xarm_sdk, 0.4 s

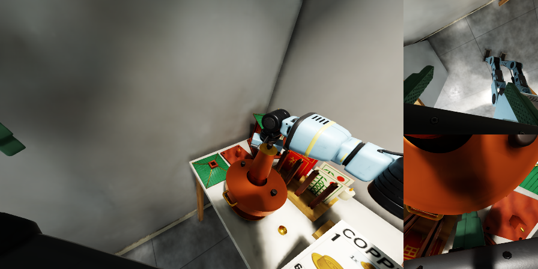R 601 -157 146, 1 1 -100, 26 97 1, 0. L 241 399 466, 0 0 -100, 0 -100 0, 110. Base. Camera 150 17 610, 77 16 -62, 20 -98 0
right.set_servo_cartesian([600.7, -157.3, 146.5, 179.5, 0.2, 165.1])
right.set_gripper_position(0)
left.set_servo_cartesian([240.5, 399.1, 466.0, 180.0, -0.2, 0.0])
left.set_gripper_position(850)
base.move(0.0, 0.0, 0.0)

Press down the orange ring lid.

right.set_servo_cartesian([604.6, -157.8, 149.4, 179.5, 0.1, 165.1])
left.set_servo_cartesian([240.6, 399.3, 466.1, 180.0, -0.3, 0.0])
base.move(-0.1, -0.1, 0.0)
